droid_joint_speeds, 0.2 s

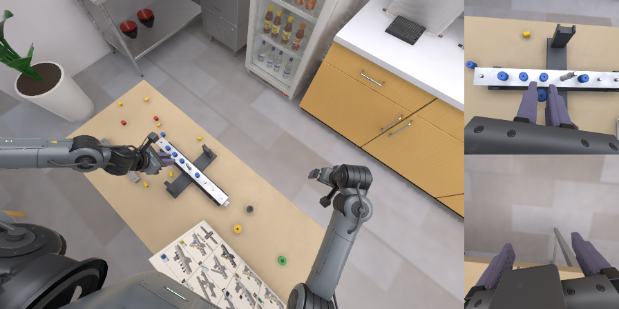R joints 9 -2 1 98 -21 -95 20, 520 -214 964, 21 0 -98, 0 -100 0, 94. L joints 22 93 -72 131 -13 -25 -102, 328 351 991, 46 -20 -87, -41 -91 -1, 18. Torso joints 579. Base. Head 26 69. Camera 210 25 1687, 33 16 -93, 44 -90 0

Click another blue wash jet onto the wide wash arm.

[0.00, 0.00, 0.00, 0.00, 0.00, 0.00, 0.00, 0.00, 0.20, -0.22, 0.31, 0.44, -0.73, -0.26, 0.10, 1.00, 0.000, 0.000, 0.000, 0.00, 0.00, 0.00]
